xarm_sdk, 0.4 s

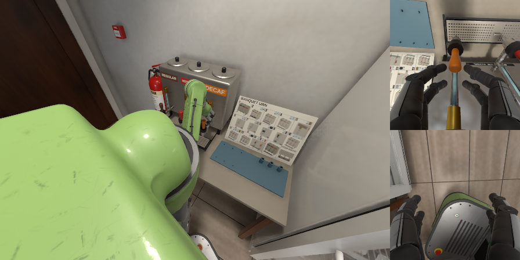R 224 -234 436, -3 -15 -99, -89 -45 9, 126, tips 18 -74 147, 18 74 147, -18 74 147, -18 -74 147. L 440 553 979, 39 20 -90, -46 89 0, 31, tips 18 24 146, 18 -24 147, -18 -23 146, -18 23 146. Base. Head 58 46. Camera 74 70 1498, 37 59 -72, 85 -53 0
right.set_servo_cartesian([224.1, -234.0, 435.9, 174.6, -6.9, -62.5])
right.set_gripper_position(850)
right.move_thumb(18.4, -73.9, 146.6)
right.move_index(18.4, 73.8, 146.7)
right.move_middle(-18.4, 73.8, 146.7)
right.move_ring(-18.4, -73.7, 146.7)
left.set_servo_cartesian([440.0, 552.9, 979.0, -179.9, 25.6, -152.6])
left.set_gripper_position(212)
left.move_thumb(18.3, 23.5, 146.3)
left.move_index(18.4, -24.0, 147.1)
left.move_middle(-18.4, -23.1, 146.3)
left.move_ring(-18.4, 23.2, 146.5)
base.move(0.0, 0.0, 0.0)
head.move(58.3, 45.7)

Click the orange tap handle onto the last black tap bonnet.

right.set_servo_cartesian([224.2, -233.9, 435.9, 174.7, -6.8, -62.5])
right.move_thumb(18.4, -73.8, 146.7)
right.move_index(18.4, 73.6, 146.7)
right.move_middle(-18.4, 73.6, 146.7)
right.move_ring(-18.4, -73.6, 146.7)
left.set_servo_cartesian([417.4, 550.3, 1001.8, -176.7, 26.1, -151.2])
left.set_gripper_position(238)
left.move_thumb(18.3, 25.5, 146.3)
left.move_index(18.4, -25.9, 146.1)
left.move_middle(-18.4, -25.1, 146.3)
left.move_ring(-18.4, 25.2, 146.5)
base.move(0.0, 0.2, 0.0)
